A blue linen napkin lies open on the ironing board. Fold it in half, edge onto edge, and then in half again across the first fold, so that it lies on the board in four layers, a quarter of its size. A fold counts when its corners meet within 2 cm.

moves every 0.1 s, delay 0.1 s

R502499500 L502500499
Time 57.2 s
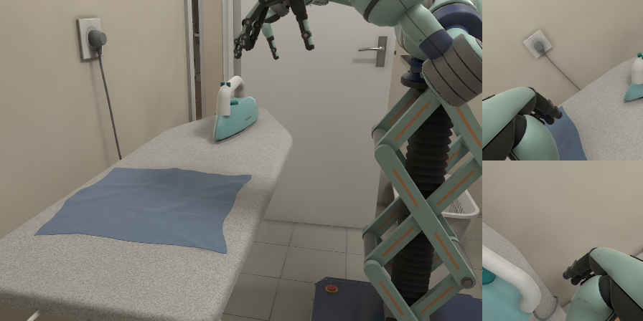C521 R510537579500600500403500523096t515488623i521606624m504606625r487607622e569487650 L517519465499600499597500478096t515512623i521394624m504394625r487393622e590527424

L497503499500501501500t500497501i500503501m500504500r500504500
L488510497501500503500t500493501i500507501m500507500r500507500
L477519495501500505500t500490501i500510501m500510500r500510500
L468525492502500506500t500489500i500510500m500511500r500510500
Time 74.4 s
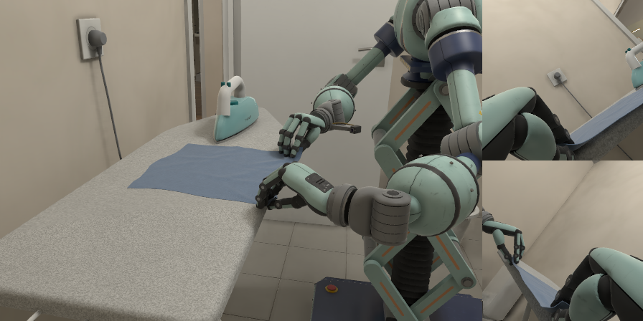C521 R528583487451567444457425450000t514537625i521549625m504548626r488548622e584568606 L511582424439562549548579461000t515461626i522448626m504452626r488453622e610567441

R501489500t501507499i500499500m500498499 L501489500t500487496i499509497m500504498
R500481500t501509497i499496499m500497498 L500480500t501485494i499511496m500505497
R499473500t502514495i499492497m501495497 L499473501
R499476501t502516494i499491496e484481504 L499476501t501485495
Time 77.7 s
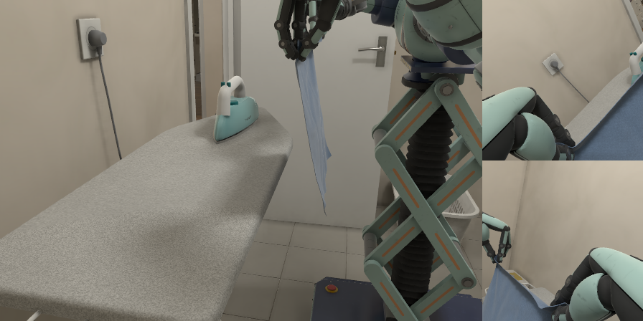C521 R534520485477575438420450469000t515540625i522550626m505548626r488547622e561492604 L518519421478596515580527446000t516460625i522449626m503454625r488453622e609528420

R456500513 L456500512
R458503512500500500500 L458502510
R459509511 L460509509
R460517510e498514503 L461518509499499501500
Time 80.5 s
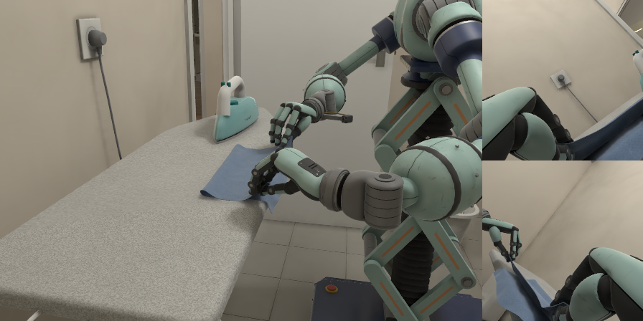C521 R523577489451567444457425449000t514540625i522550626m505548626r488547622e575558609 L507576424439561550548579462000t516460625i522449626m503454625r488453622e614556432

hold
R500487500499501497500 L500487500498500497500e493495497
R498475499498502494500 L498474500495499494500e496489493
R497462499497503491500 L497460500492498491500
R497456499497504489500 L496453501491498488500
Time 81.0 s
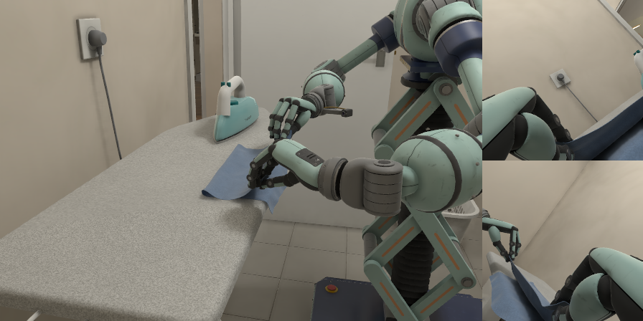C521 R522572489453568443453427451000t514540625i522550626m505548626r488547622e573555609 L507571424441566547551575459000t516460625i522449626m503454625r488453622e615555431

R498451498496504487500 L496448501491498487500
R500450498496504487500e483465498 L497448501490498486500
R502451498496504487500e484462498 L500449501490498486500
R505452498496504487500e484454501 L503450502490498486500
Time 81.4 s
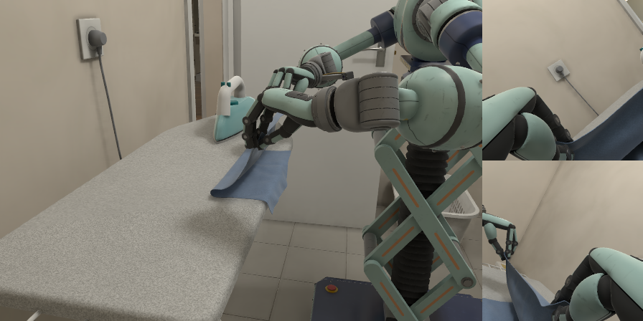C521 R521553488463572442438434458000t515540625i522550626m505548626r488547622e566542608 L505552423454581535566558452000t516460625i522449626m503454625r488453622e617539423

R511452498495504487500e484443501 L510451501490498486500
R517453497496504487500e487439500 L516452499490499486500e479474495
R523455495497504489500e492442498 L521454496492499489500e480480497
R527457493498503492500e497442497 L525456494494499492500e486486499
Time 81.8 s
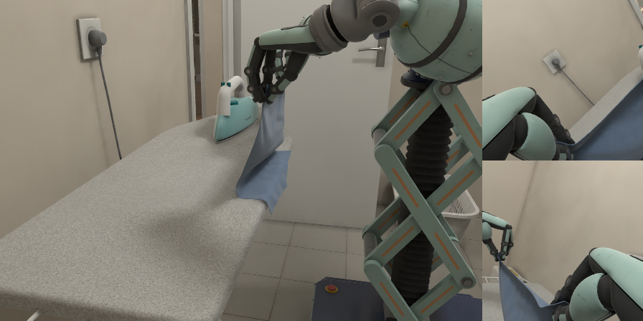C521 R525534488473575439424445466000t515540625i522550626m505548626r488547622e560520607 L509532423471594520577535447000t516460625i522449626m503454625r488453622e614527419

R529461492499501496500e501443497 L528461494497499495500e489485498
R526467493e504449497 L525466495
R512483498500500500500e503472501 L512483498
R498498501e500496506 L498498501
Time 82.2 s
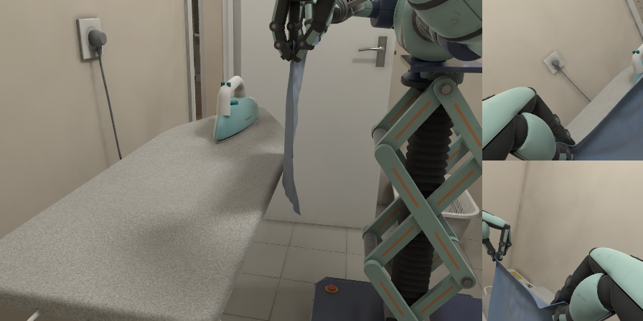C521 R536518485478575438419450468000t515540625i522550626m505548626r488547622e560496604 L520516420478596514580526447000t516460625i522449626m503454625r488453622e612524419

R489508503e498508508 L489507502
R488510503 L488510502
R494506502 L494507502
R500501501
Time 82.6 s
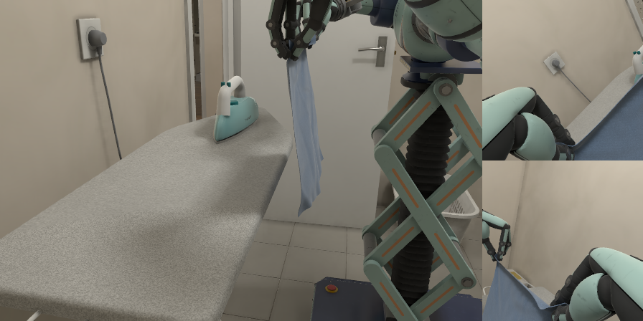C521 R533520485478575438419450469000t515540625i522550626m505548626r488547622e560495605 L517518421478597515580526446000t516460625i522449626m503454625r488453622e611523419

hold
hold
hold
hold
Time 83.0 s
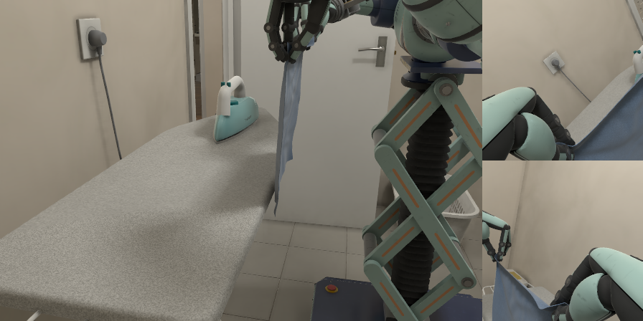C521 R533520486477575438420450468000t515540625i522550626m505548626r488547622e560496605 L517518421478596515580526447000t516460625i522449626m503454625r488453622e611523419

R501500500
R501500499 L501499499
hold
hold
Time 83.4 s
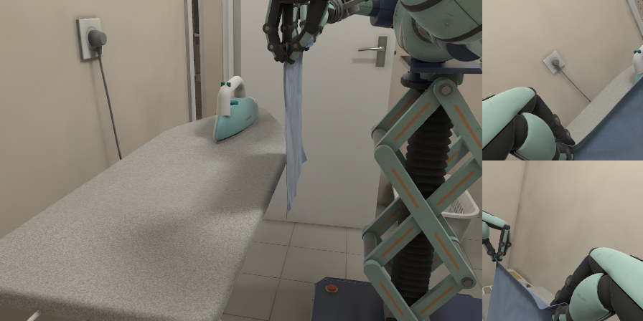C521 R532521486478575438419450468000t515540625i522550626m505548626r488547622e560496605 L516519421478596515580526447000t516460625i522449626m503454625r488453622e611523419

hold
hold
hold
hold
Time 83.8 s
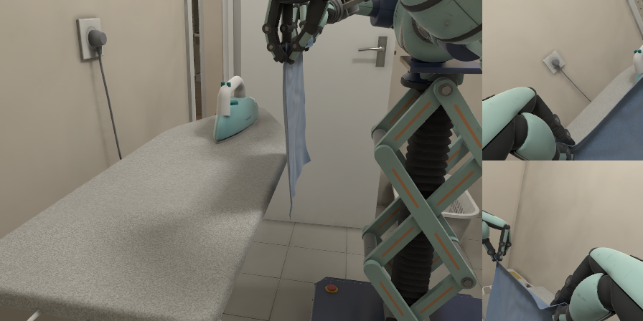C521 R532521485478575438419450468000t515540625i522550626m505548626r488547622e560496605 L516519421478596515580526447000t516460625i522449626m503454625r488453622e610523419

hold
hold
hold
hold
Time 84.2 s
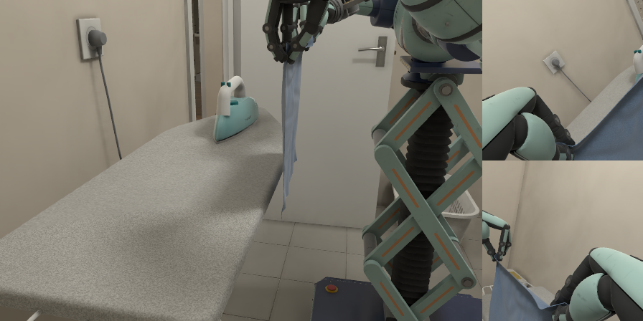C521 R532521485478575438419450468000t515540625i522550626m505548626r488547622e560496605 L516519421478596515580526446000t516460625i522449626m503454625r488453622e610523419

hold
hold
hold
hold
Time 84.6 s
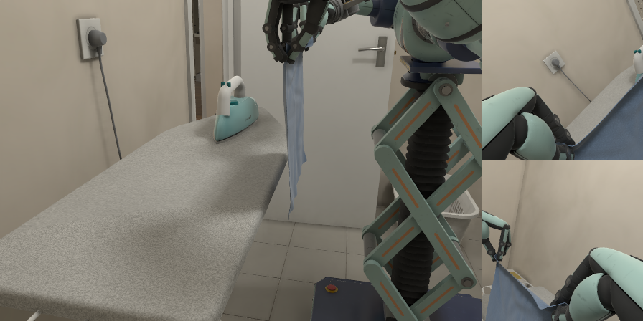C521 R532521485478575438419450468000t515540625i522550626m505548626r488547622e560496605 L516519421478596515580526446000t516460625i522449626m503454625r488453622e610523419

hold
hold
hold
hold
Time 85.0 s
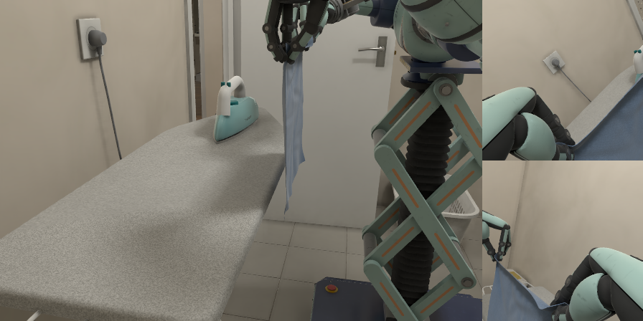C521 R532521485478575438419450468000t515540625i522550626m505548626r488547622e560496605 L516519421478596515580526447000t516460625i522449626m503454625r488453622e610523419

hold
hold
hold
hold
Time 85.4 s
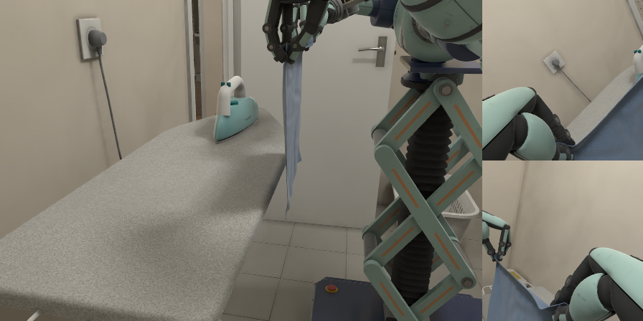C521 R532521485478575438419450468000t515540625i522550626m505548626r488547622e560496605 L516519421478596515580526447000t516460625i522449626m503454625r488453622e610523419

hold
hold
hold
hold
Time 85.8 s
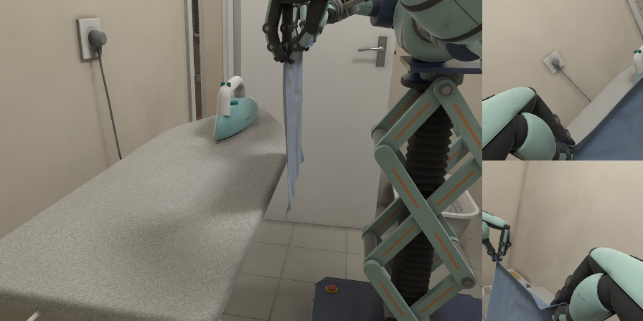C521 R532521485478575438419450468000t515540625i522550626m505548626r488547622e560496605 L516519421478596515580526447000t516460625i522449626m503454625r488453622e610523419

hold
hold
hold
hold
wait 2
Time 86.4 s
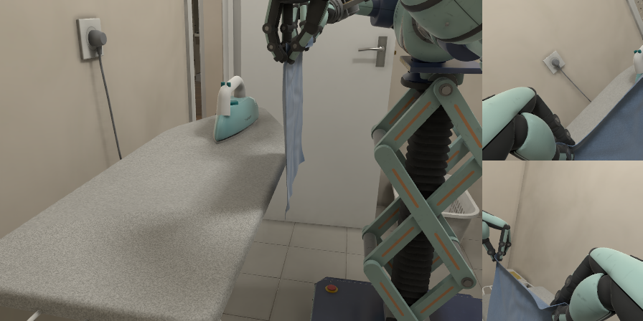C521 R532521485478575438419450468000t515540625i522550626m505548626r488547622e560496605 L516519421478596515580526447000t516460625i522449626m503454625r488453622e610523419

hold
R499505502 L499500502
R496510505 L496501505
R489513507 L489503507
R482512507 L482504507
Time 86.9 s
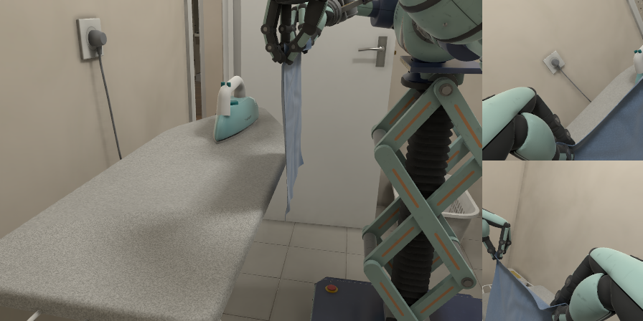C521 R531523486477575438419450468000t515540625i522550626m505548626r488547622e560498606 L515519422478596515580526446000t516460625i522449626m503454625r488453622e610523419

R475509508e498509509 L475506507
R470507508e499504510 L471508507
R469508508e499506507 L469510507499500500500
R470513508 L471513507
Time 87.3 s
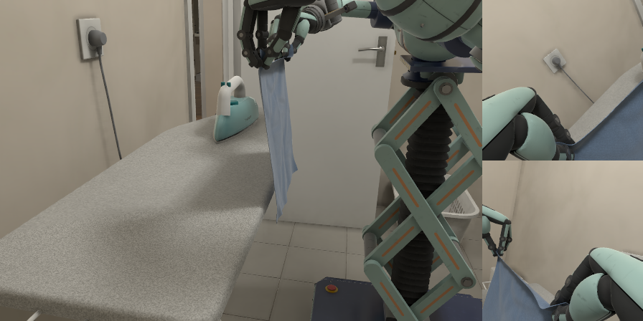C521 R521527489477575438419450468000t515540625i522550626m505548626r488547622e559500609 L505521425478596515580526446000t516460625i522449626m503454625r488453622e605518419

R472516508e498524505 L472515507
R473519508e499527503 L474519507e483483504
R475521507 L476521506
R477524507 L478525506
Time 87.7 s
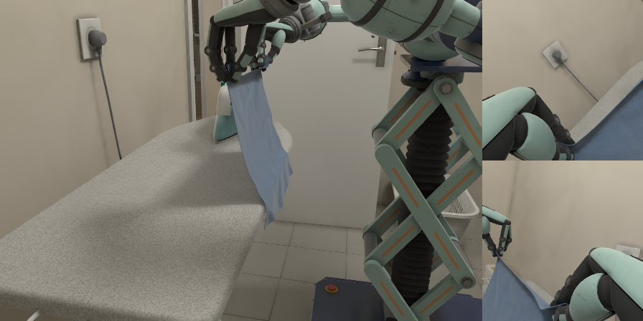C521 R508533492478575438419450468000t515540625i522550626m505548626r488547622e559507610 L492528428478597514580526446000t516460625i522449626m503454625r488453622e599512419

R479522506 L478523505
R480525506e502524495 L481526505
R481525506e503524494 L483526505
R482525505e503514495 L485525505e472480511
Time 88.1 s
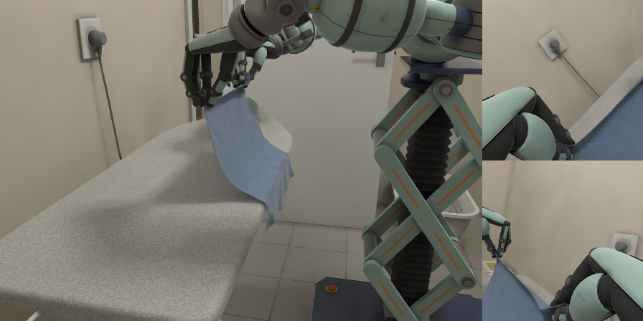C521 R498543495478575438419450468000t515540625i522550626m505548626r488547622e559516610 L482539431479597515580526446000t516460625i522449626m503454625r488453622e592509421

R485523505e503513492 L486524503
R487521504 L487520501499499501500
R489518504 L490519502
R493516503 L495517502500500501500
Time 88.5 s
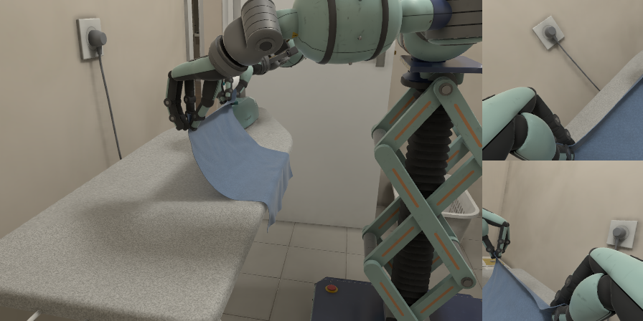C521 R490553497478575438419450469000t515540625i522550626m505548626r488547622e560522608 L474549433478596515580526446000t516460625i522449626m503454625r488453622e585504424

R507514500502499504500 L508514499503501504500
R521512496503498508500 L524513494506501508500
R531512493504497511500 L535514490509501512500
R535513491504496512500 L539515490510502513500e529524492
